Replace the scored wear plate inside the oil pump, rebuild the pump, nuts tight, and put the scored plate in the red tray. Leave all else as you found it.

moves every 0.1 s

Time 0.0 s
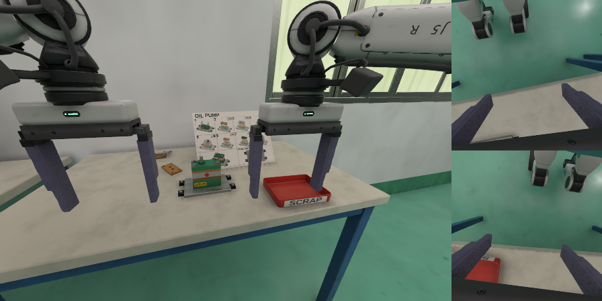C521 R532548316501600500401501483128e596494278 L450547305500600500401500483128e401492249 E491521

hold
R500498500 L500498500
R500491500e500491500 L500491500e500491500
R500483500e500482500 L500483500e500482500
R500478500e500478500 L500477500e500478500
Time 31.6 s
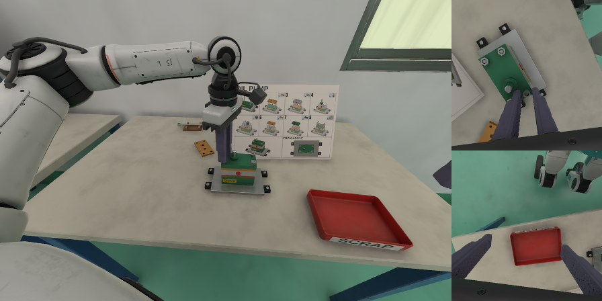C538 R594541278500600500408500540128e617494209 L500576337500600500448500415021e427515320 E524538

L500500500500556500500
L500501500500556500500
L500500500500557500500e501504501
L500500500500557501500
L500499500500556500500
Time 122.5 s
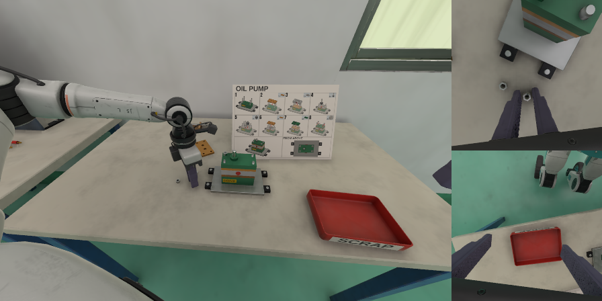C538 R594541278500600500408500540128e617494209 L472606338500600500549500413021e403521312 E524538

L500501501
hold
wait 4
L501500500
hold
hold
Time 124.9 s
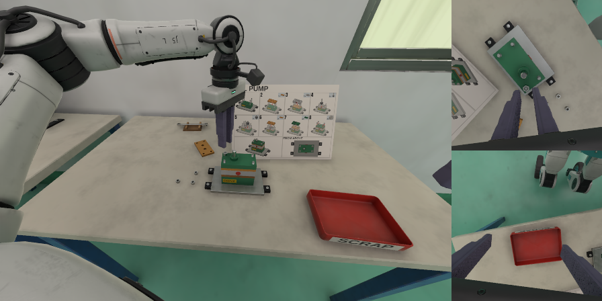C538 R594541278500600500408500540128e617493209 L500569346499600500444500417022e431507317 E524538

hold
hold
L500508501
L500516501
L500520500
L500520500
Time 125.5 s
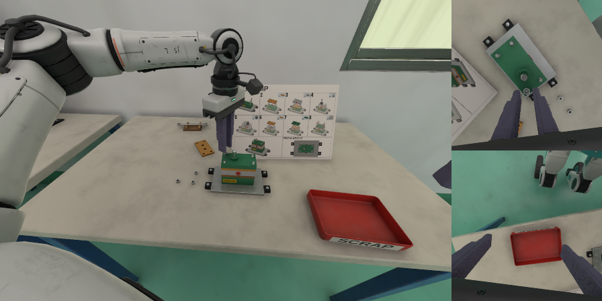C538 R594541278500600500408500540128e617494209 L500573346500600500444500417022e431509318 E524538

L500516500
L500512500500500499478
hold
hold
L500500500
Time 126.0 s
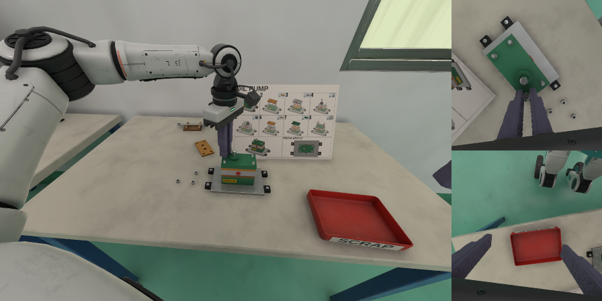C538 R594541278500600500408500540128e617494209 L501580346500600500444501417012e430511319 E524538

L500500500500497500500
L500500500500479500500e502494498
L500500500500459500500
L500500500499450500500
L500500500499449500500
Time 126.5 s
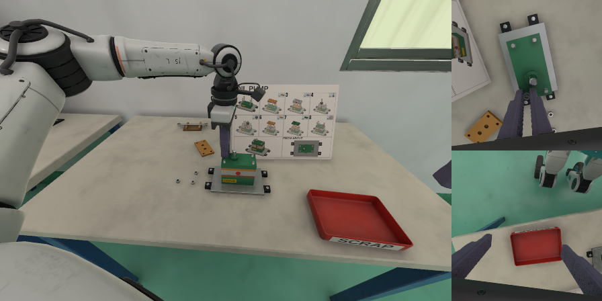C538 R594541278500600500408500540128e617494209 L500580346500600500493500400012e431509318 E524538

L500500500500449500500e502490496
L500500500500449500500
L500500500500449500500
L500500500500449500500
L500500500500449500500e504490496
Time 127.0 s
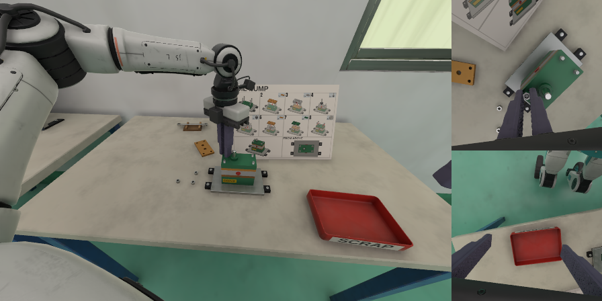C538 R594541278500600500408500540128e617494209 L501580346500600500579500439012e432505316 E524538

L500500500500449500500
L500500500500449500500
L500500500500449500500
L500500500500449500500
L500500500500449500500e502498499
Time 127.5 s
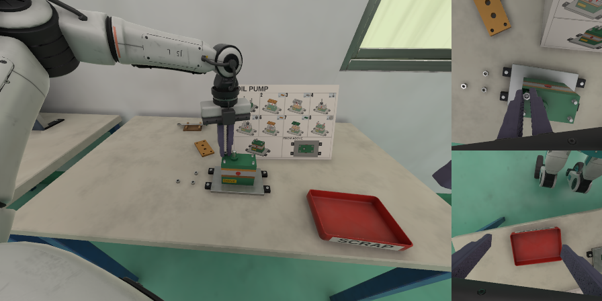C538 R594541278500600500408500540128e617494209 L500580346500600500595500532012e434500314 E524538

L500500500500449500500
L500500500500449500500e500501500
L500500500500449500500
L500500500500453500510
L500500500500471500505
